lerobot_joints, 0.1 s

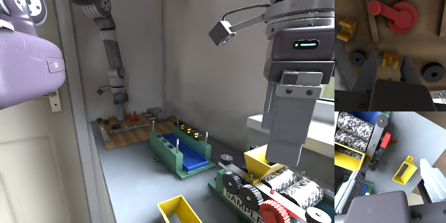R joints 19 25 24 105 1 25 35, 401 -302 212, 0 0 -100, -81 -58 0, 94. L joints 39 49 40 80 0 12 -54, 346 419 36, -1 0 -100, -27 -96 1, 38. Torso joints 881. Base. Camera 177 -414 304, 45 85 -28, 88 -47 0
{"right_j1.pos": 18.7, "right_j2.pos": 25.0, "right_j3.pos": 24.2, "right_j4.pos": 105.3, "right_j5.pos": 0.6, "right_j6.pos": 25.4, "right_j7.pos": 35.1, "right_grip.pos": 100, "left_j1.pos": 38.9, "left_j2.pos": 48.6, "left_j3.pos": 39.8, "left_j4.pos": 80.1, "left_j5.pos": 0.0, "left_j6.pos": 11.9, "left_j7.pos": -54.3, "left_grip.pos": 41, "t1.pos": 880.7, "forward.pos": 0.0, "left.pos": 0.0, "turn_left.pos": 0.0}

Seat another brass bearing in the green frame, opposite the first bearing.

{"right_j1.pos": 18.7, "right_j2.pos": 25.0, "right_j3.pos": 24.2, "right_j4.pos": 105.3, "right_j5.pos": 0.5, "right_j6.pos": 25.3, "right_j7.pos": 35.1, "right_grip.pos": 100, "left_j1.pos": 38.9, "left_j2.pos": 49.6, "left_j3.pos": 39.9, "left_j4.pos": 79.4, "left_j5.pos": 0.0, "left_j6.pos": 11.3, "left_j7.pos": -54.3, "left_grip.pos": 41, "t1.pos": 880.8, "forward.pos": 0.1, "left.pos": 0.1, "turn_left.pos": 0.0}
